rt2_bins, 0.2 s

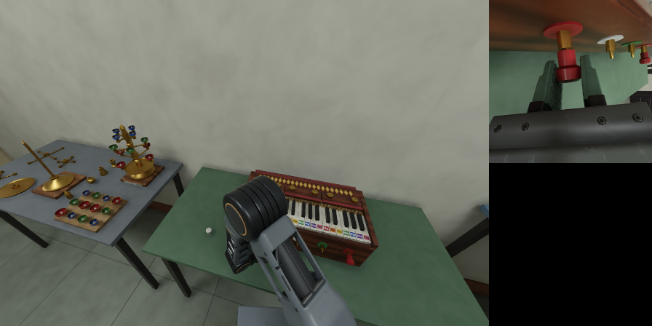R 395 70 90, 51 -72 -47, -14 -61 78, 25. Base. Camera 26 171 792, 78 4 -62, 5 -100 0

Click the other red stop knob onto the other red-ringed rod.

0 131 127 128 128 128 128 255 128 128 128
